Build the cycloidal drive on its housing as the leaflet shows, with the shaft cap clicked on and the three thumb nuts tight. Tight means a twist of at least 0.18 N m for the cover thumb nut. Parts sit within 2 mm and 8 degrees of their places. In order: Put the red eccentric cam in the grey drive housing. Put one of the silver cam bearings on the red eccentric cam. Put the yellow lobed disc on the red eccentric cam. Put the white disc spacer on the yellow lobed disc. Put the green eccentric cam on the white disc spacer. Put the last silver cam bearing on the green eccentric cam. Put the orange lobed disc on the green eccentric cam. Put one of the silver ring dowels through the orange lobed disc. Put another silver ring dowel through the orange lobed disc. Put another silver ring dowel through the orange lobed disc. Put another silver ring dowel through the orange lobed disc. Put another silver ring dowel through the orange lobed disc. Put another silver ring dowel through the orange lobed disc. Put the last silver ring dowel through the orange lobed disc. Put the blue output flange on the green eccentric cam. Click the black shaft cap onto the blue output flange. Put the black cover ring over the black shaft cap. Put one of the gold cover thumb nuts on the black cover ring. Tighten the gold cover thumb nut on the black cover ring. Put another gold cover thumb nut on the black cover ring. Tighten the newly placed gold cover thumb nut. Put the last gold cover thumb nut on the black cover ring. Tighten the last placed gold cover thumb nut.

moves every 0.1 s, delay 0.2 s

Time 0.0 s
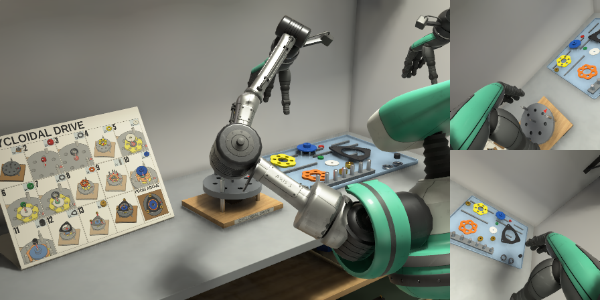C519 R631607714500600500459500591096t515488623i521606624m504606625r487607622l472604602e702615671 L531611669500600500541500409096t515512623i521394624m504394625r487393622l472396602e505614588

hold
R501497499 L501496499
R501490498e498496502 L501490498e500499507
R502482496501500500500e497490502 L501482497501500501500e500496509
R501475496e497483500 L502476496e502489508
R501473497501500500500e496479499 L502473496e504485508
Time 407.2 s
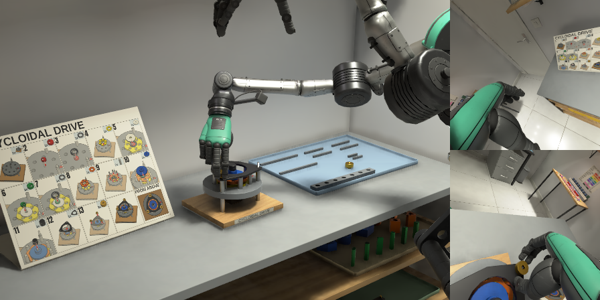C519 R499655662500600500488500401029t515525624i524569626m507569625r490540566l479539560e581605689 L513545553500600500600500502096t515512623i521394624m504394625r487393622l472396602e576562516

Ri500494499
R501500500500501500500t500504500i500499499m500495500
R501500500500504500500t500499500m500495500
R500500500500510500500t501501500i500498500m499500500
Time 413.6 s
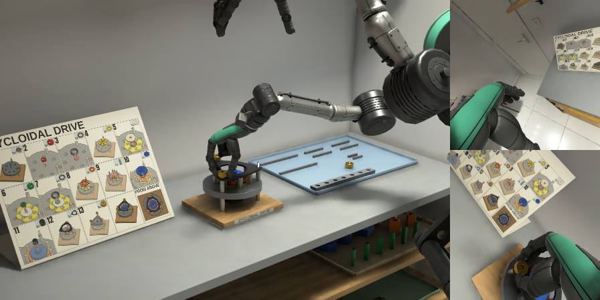C519 R500655662500600499422501562017t514530624i524564626m506561625r490540558l479540553e593625683 L513545553500600500600500502096t515512623i521394624m504394625r487393622l472396602e576562516

R500500499501555499500
R500500499501538499500t504516495m500495498r499501499e477479470
R500500499501516499500
R500499499
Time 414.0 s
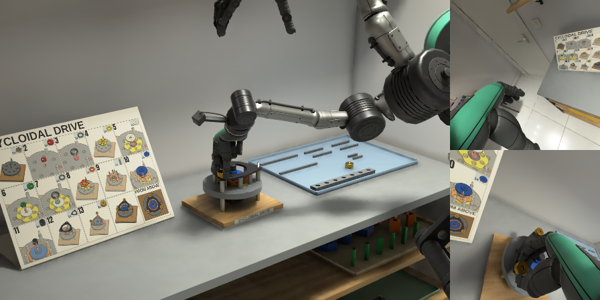C519 R500655662499600499489501599017t514530624i524563626m506561625r491541557l478541551e582618666 L513544552500600500600500502096t515512623i521394624m504394625r487393622l472396602e576562516

Rt505516495r500502499
Rt504514496i499492497r500501500
R500500500500498500500t502506499i499497499m500498499
R500500500500494500500t499500500i499500500m500501500r500499500
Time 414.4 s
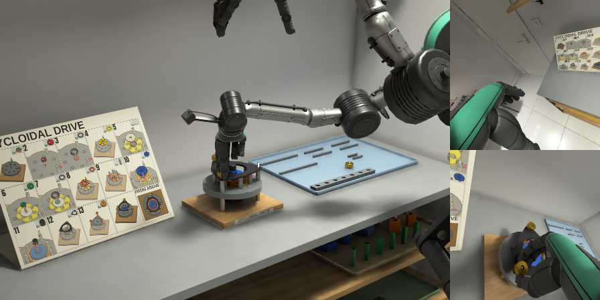C519 R500655662500600500496500600017t514530624i524563626m506561625r490542556l478541551e581617665 L513545553500600500600500502096t515512623i521394624m504394625r487393622l472396602e576562516

R499500500500477500500t500499500i500501500m500501500r500499500
R499500500500457500500t500498500i500501500m500502500
R500500501500446500500t500498500i500502500m500502500
R501500501501443500500t500496500i500504500m500504500e529508550
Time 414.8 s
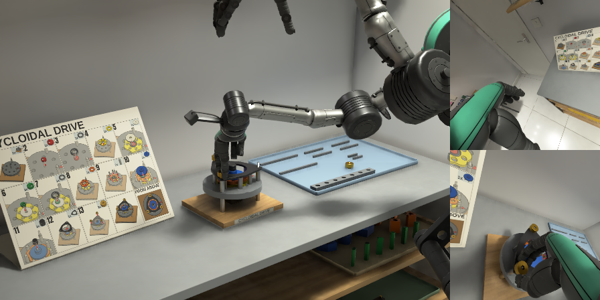C519 R500655662500600500473500596021t513528624i524565626m506563625r490542556l478541551e586622673 L513545552500600500600500502096t515512623i521394624m504394625r487393622l472396602e576562516

R501499500501443500500
R501499500500443500500i500503500m500503500r500500501l500500501
R500499500499444500500t501500500r500499504l500499503
R500500501499444500500m500501500r500499503
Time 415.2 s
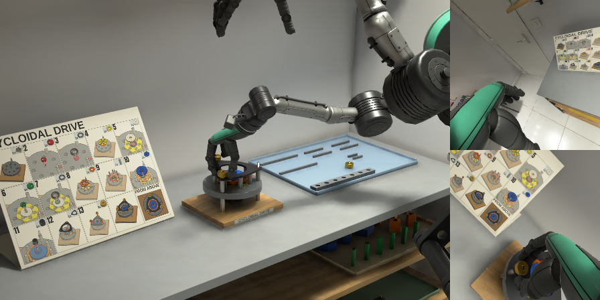C519 R500655662501600501410500544028t513525624i524569626m506567625r490541556l478541551e597623692 L513545553500600500600500502096t515512623i521394624m504394625r487393622l472396602e576562516

R499499502499445500500r500499507l501498506
R499499502499446500500t501500500i500499499l500500503
R498499502499447500500m501501500l500500503
R498499502499447500500r500500502l500500502
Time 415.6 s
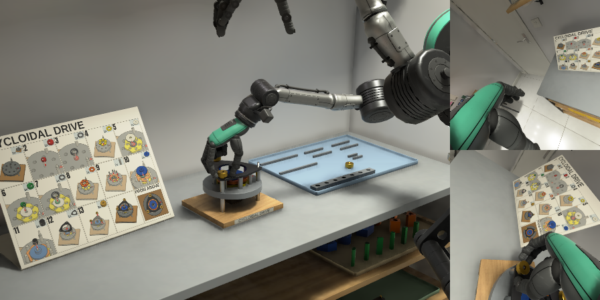C519 R500655662501600501407501464029t514525624i524569626m506568625r490540562l479540556e599616701 L513545553500600500600500502096t515512623i521394624m504394625r487393622l472396602e576562516

R498499501499446500500r500500502
R498500500499446500500
R499499498499458500500l501500501
R500498498500479500500
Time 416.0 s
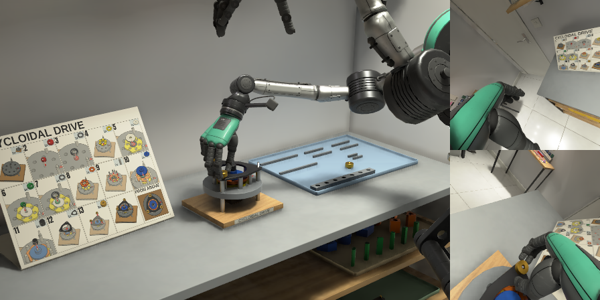C519 R499655663500600501460501408029t515525624i524568625m507569625r490540565l478540558e586609693 L513545553500600500600500502096t515512623i521394624m504394625r487393622l472396602e576562516

R501499500500494500500
hold
hold
R500499500500502500500t500505500i500497500m500495500
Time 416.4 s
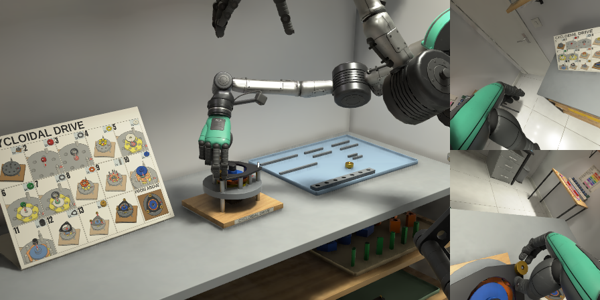C519 R499655662500600500488499401029t515525624i524568625m507569625r490540566l479540559e581605689 L513545552500600500600500502096t515512623i521394624m504394625r487393622l472396602e576562516

R500499500500503500500
Ri500497500m500495500
R501500500500501500500t500504500i500496500m500495500
R501500500500504499500t500499500m499500500
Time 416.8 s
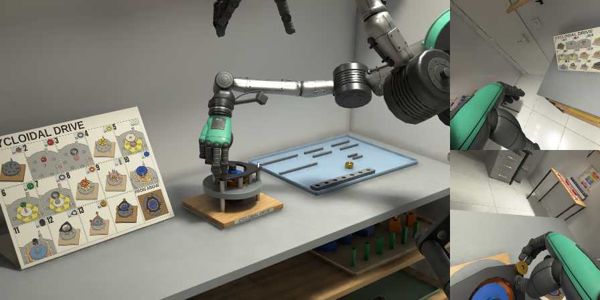C519 R499655662500600499485499401022t515528624i524566625m507565625r490540566l479540559e582606690 L513545552500600500600500502096t515512623i521394624m504394625r487393622l472396602e576562516

R501500500500510499500t500501500i500501500m500499500
R501501501500527500500t501507498i500499499m500496498r500500499
R501500501500545500500t502515496i499496499m500493497r500500497l500500497
R502499500500553500500t502516495i499493498m499493497
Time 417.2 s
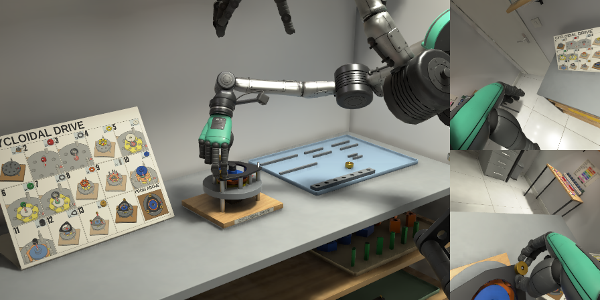C519 R499655662500600500474500404022t515528625i524565625m506564626r490540566l479540559e587609694 L513545552500600500600500502096t515512623i521394624m504394625r487393622l472396602e576562516

R502499499499554501500t502515496i499492498m499492497r500500497
R501499499499554501500r500500497l501500498e523518504
R501498499499555501500m500491497r500500497l501501498
R501498499500556500500r500500497l500501498
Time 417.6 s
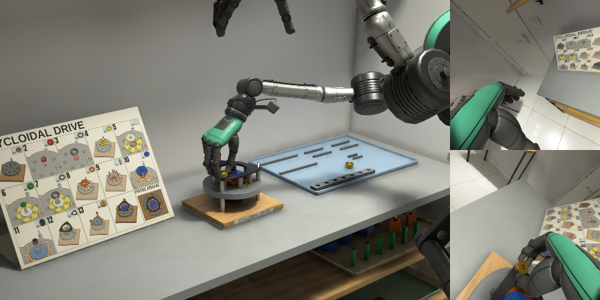C519 R500655662501600500414501449018t514532624i524565625m506564625r490540563l479540556e599617701 L513545553500600500600500502096t515512623i521394624m504394625r487393622l472396602e576562516

R500499499500557500500r500500497l500500498
R500499499500557500500i498492498l500500498
R500499499500557500500r500501497l500501498
R500499500501557500500
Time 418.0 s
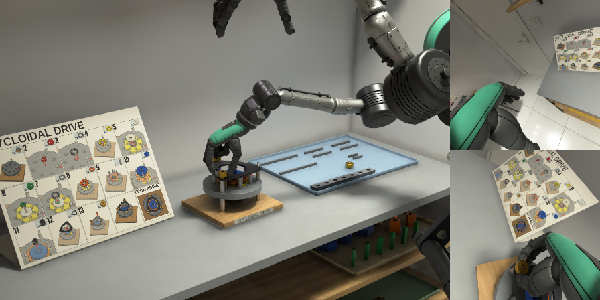C519 R500655662501600499404501528017t514531624i524564625m506563625r490540559l479540554e598623691 L513545552500600500600500502096t515512623i521394624m504394625r487393622l472396602e576562516

R500499500501557499500
R500499500501557499500t505515495i499494498r499501499l500501499e468485453
R501499500500554499500
R500499499501535500500t509515495i499494498m500494497r499501499
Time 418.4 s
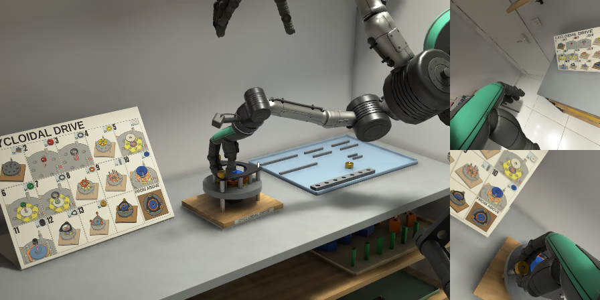C519 R500655662500600499456501590017t511531624i524563625m506562625r490541557l479541552e586622672 L513545552500600500600500502096t515512623i521394624m504394625r487393622l472396602e576562516

R499499499501514500500
Rt511514496i498492498m500497499r500502499
hold
R499500500500500500500
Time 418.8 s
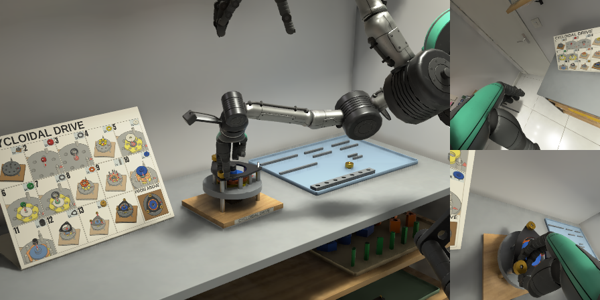C519 R501655662500600500497500600014t510533623i524564625m506559624r490542556l478542551e581618664 L513544552500600500600500502096t515512623i521394624m504394625r487393622l472396602e576562516

Rt512514496
R499500500
hold
Rt511513496m499499499
R497499500500497500500t505506499i499496499m500499500
R496499499500494500500t499500500i500501500m500501500
R496499499499493500500t500499500m501502500
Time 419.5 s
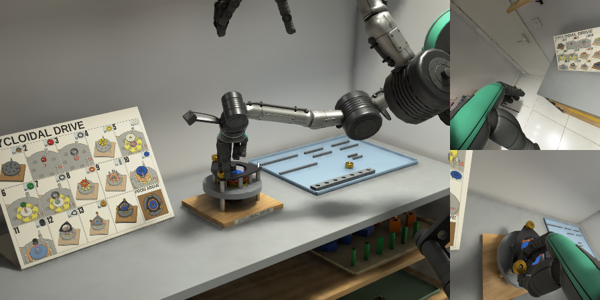C519 R501655662500600500497500600014t511533623i523564625m506558624r490543556l478542551e582618664 L513544552500600500600500502096t515512623i521394624m504394625r487393622l472396602e576562516

R497499499499492500500t501498500i500502500m500502500
R497499500500480500500t502498500i500502500m500503500
R498499500500464500500t502496500i500504500m500504500
R499499499500455500500i500503500m500504500
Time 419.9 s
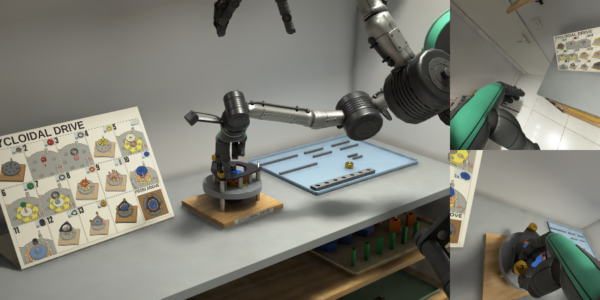C519 R500655662500600500485500599019t510530623i523566625m506561624r490543556l478542551e584620668 L513545553500600500600500502096t515512623i521394624m504394625r487393622l472396602e576562516

R500499499500453500500t501497500i500501500
R501499500500453500500t500499500i500499500m501501500e523503541
R501499500500454501500
R501500500500467501500t501500500m500502500r500499502l500499501
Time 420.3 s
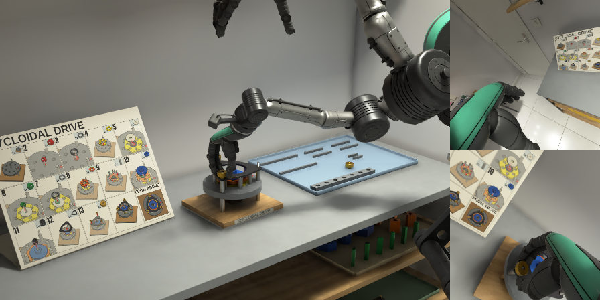C519 R500655662501600500429500570026t511526623i523569625m506566624r490543556l478542551e593624684 L513545552500600500600500502096t515512623i521394624m504394625r487393622l472396602e576562516

R500500500500485501500
hold
R500499499499500500500t501499500r500499504l501499504
Rt502499501m500501501r500499504l500499503
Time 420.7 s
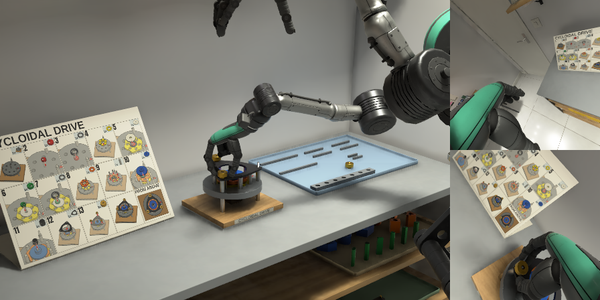C519 R500655662499600501408499538026t512526624i523568625m506567624r490542557l478541552e598624691 L513545553500600500600500502096t515512623i521394624m504394625r487393622l472396602e576562516

Rt503499501i500499500r500498508l501498507
R500500501500501500500t502503501i500495500m500497501r500499506
R500500501500502500500t502505500m500495500
Rt501505500i500495500m500495500
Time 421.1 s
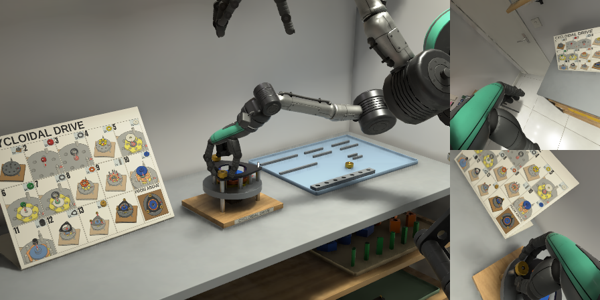C519 R500655662500600500408500539028t514525624i523568625m506568625r490540564l478539557e598624690 L513545552500600500600500502096t515512623i521394624m504394625r487393622l472396602e576562516

R500500500t500505500i500500499m500495500
Rt500502499i500498499m500499499
Rt501513496i499493498m500494497r500500498l500500498
R500500500500501500500t502521492i498488497m499491495r500500497
R500500500500502500500t502520493l501500497
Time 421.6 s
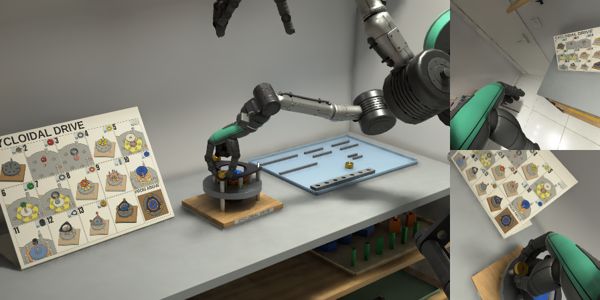C519 R500655662500600500408500540020t515530624i524564625m506564625r490540566l479539559e597624690 L513545552500600500600500502096t515512623i521394624m504394625r487393622l472396602e576562516

R500499500500507500500r500500497l501501497
R500499500500514500500t503520494m500491497r500500497
R501500501500518500500t504523492i498488496m500489496l501501498
R501500500500519500500t506526490i498487496m500488495r500500497l500500498
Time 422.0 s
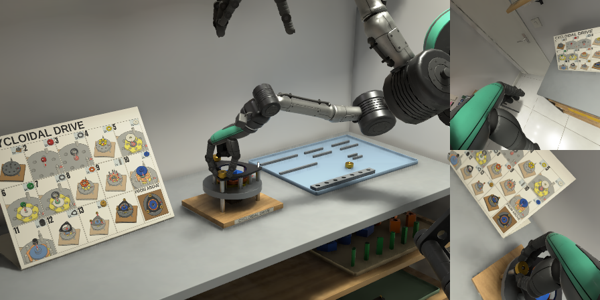C519 R500655662500600500413500550017t513531624i523563625m506563625r490540562l479540556e596624688 L513545552500600500600500502096t515512623i521394624m504394625r487393622l472396602e576562516

R501500500500519499500t507528489i498486495m500487494l500500498
R501500500500519499500t508527489r500501497l500500498
R500500500500519500500t509527489r500501497l500501498
R501500500500519500500t510527489
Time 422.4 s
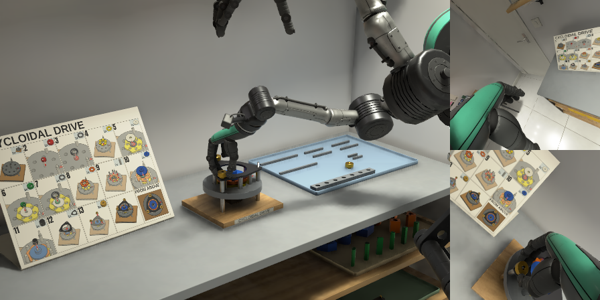C519 R500655662500600500430500572016t510532623i524562625m507563625r490540559l479540553e593625681 L513545552500600500600500502096t515512623i521394624m504394625r487393622l472396602e576562516

R501499500500515500500
R501500501500511499500t512527489i497486495m499486494r500501499l500501499
R501500501500508499500
R501500501500507500500t514527489
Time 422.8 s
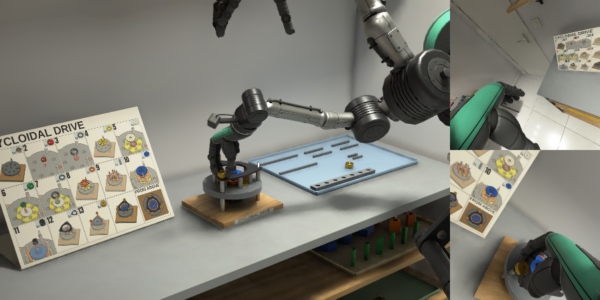C519 R500655661500600500447500585016t509532623i525562625m507563625r490541557l478541552e589624676 L513545552500600500600500502096t515512623i521394624m504394625r487393622l472396602e576562516

R501500501500506500500r499501499
R501500501500507500500e496496498
R501500501500507500500
R501500501500507500500t515528489r500501500
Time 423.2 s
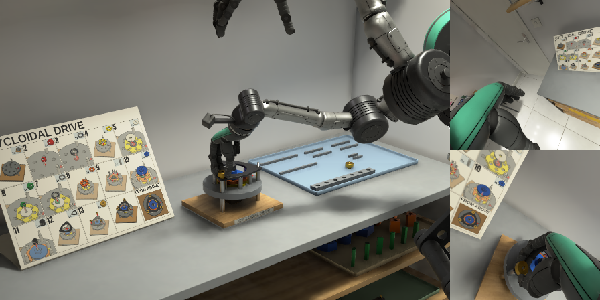C519 R500655661500600500455500590016t510532623i525562625m507563625r490542556l478542551e588623674 L513545552500600500600500502096t515512623i521394624m504394625r487393622l472396602e576562516

R501500501500507499500
R501500501500507499500
R501500501500507500500
R501500501500507500500
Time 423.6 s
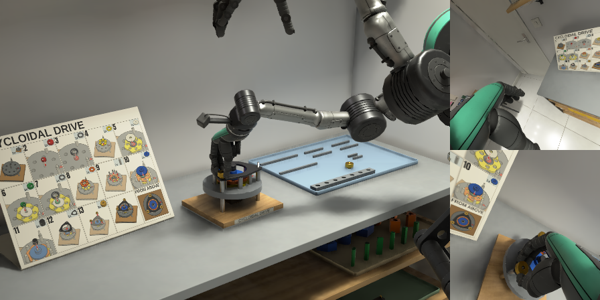C519 R500655661500600500464500593016t513532624i525562625m507563625r490543556l478542551e586622672 L513545552500600500600500502096t515512623i521394624m504394625r487393622l472396602e576562516

hold
R501500501499502500500t514528488
hold
R501499500500500500500
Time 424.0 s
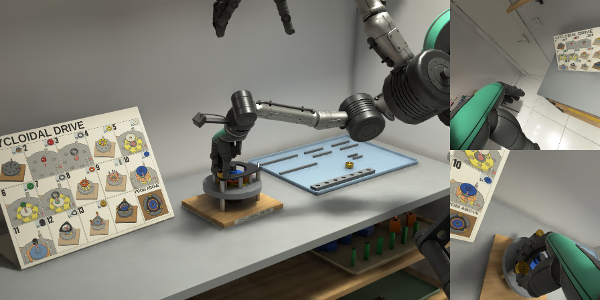C519 R499655661500600500469500595016t513531624i525562625m507563625r490543556l478542551e585621670 L513545552500600500600500502096t515512623i521394624m504394625r487393622l472396602e576562516

hold
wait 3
Rt506515495i498493498m499492497
Rt499500500i500499500m500499500
Rt500499500i500501500m500501500
